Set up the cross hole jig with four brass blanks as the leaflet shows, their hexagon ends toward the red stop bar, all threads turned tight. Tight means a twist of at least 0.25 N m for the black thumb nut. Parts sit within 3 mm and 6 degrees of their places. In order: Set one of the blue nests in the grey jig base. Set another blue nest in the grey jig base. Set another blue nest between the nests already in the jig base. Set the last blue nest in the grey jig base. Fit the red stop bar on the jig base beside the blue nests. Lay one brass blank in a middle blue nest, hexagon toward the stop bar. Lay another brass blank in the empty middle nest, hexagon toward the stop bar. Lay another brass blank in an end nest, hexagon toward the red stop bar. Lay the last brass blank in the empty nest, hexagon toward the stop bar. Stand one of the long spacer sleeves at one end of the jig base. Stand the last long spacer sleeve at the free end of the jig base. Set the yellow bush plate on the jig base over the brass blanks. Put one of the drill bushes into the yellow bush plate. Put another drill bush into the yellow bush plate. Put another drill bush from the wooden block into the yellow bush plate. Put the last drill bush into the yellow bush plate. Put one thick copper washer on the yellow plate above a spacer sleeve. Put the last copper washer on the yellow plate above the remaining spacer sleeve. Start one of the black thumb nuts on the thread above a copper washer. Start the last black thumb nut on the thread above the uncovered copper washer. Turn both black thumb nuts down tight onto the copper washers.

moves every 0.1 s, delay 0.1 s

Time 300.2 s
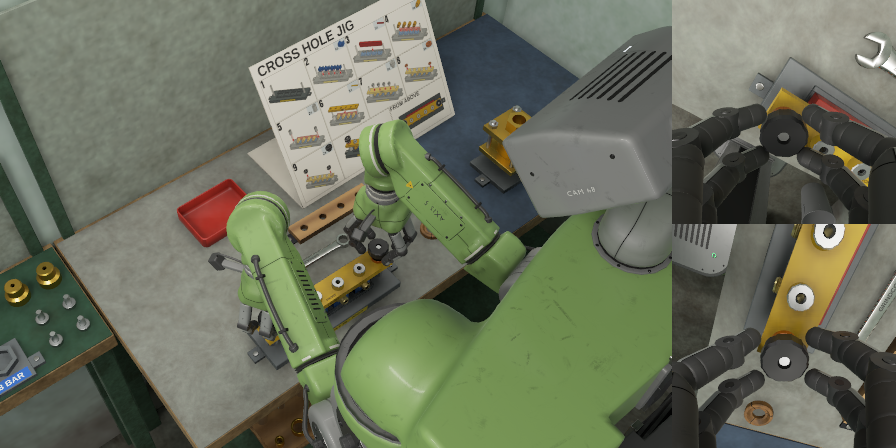C552 R518775446500600500408500540033t519476647i518524647m482524646r482476646e574736398 L472775410500600500526500597025t519520645i518479645m482481645r482519645e505731342

R500500500500444500500 L501500499500443500500t499502501i500498501m500497501r500503501
R500500500500443500500 L501499499500443500500t499502501i500498501r500502501
R501499499500443500500 L501499499500443500500
R501499499500443500500 L500499499500443499500r500501501
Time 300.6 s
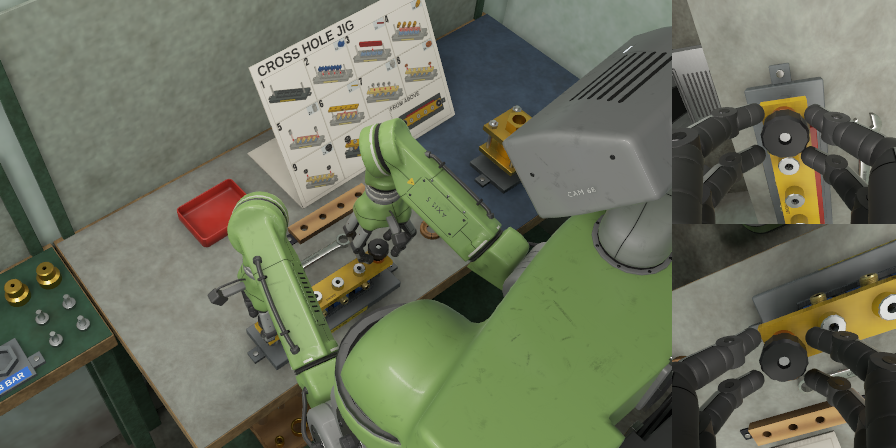C552 R518775446500600500409500458032t519476647i518524647m482524646r482476646e575732398 L472775410500600500444500583030t518523646i518477646m482477646r482523646e504735343

R501499499500443500500 L501500499500444499500t500501500
R500499499500444500500 L501499499499444500500
R501499499500444500500 L500499499499443500500
R501499499501443500500 L500499500500443500500
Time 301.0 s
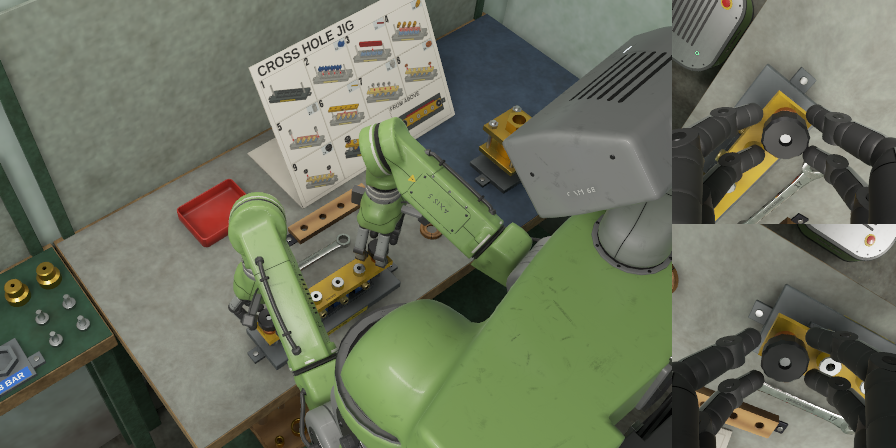C552 R518775446500600499471499404032t519476647i518524647m482524646r482476646e576728397 L472775410500600500401500513032t518524647i518476646m482477646r482524647e504739345

R501499499500443501500e500499500 L500499500500443500500
R501499499500443500500e499503501 L501500499500444500500
R500499500500443500500 L501500499500444500500
R500499499500443500500e499499500 L501499499500443500500
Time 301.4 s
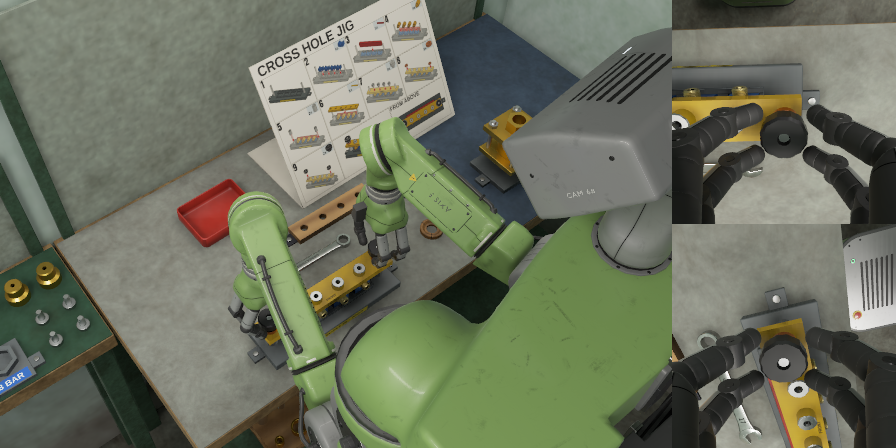C552 R518775446500600500553500415032t519476647i518524647m482524646r482476646e576727397 L472775410500600500424500435032t518524647i518476646m482477646r482524647e503741345

R501499499500443500500e500502500 L501499499500443500500
R501500499500444500500 L501499499500443500500
R500499499500443501500e500500500 L501499499500443500500
R500499499500443501500e500503500 L500500499500443500500
